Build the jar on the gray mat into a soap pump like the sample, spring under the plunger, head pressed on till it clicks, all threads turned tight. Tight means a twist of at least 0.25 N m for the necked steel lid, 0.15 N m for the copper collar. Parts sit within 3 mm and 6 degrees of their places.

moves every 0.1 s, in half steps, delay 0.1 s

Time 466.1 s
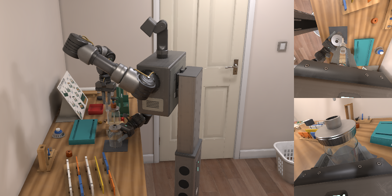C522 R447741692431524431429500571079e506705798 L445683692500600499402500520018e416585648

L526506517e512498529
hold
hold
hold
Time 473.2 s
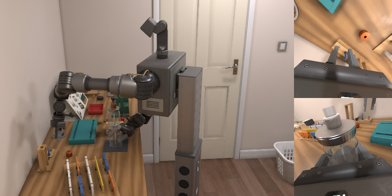C522 R447741692431524431429500571079e506706798 L364734677485598489555499417030e401633640

L463512493499486504500
L484504498
hold
hold
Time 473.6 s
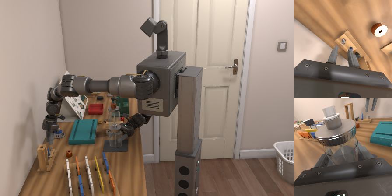C522 R447741692431524431429500571079e506706798 L354737675485598486565500424030e402638646

hold
hold
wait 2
L502510500
L502522502
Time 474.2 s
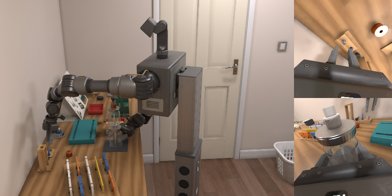C522 R447741692431524431429500571079e506706798 L354737675484598486564500423030e402638646

L502538502
L500544502
L502542500
L500528500
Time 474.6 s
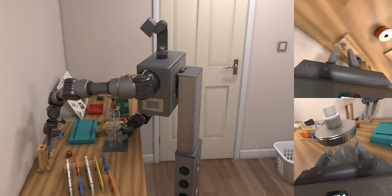C522 R447741692431524431429500571079e506706798 L354745675484598486564500423030e403644648

L500514498
hold
hold
L500500500500500500480
hold
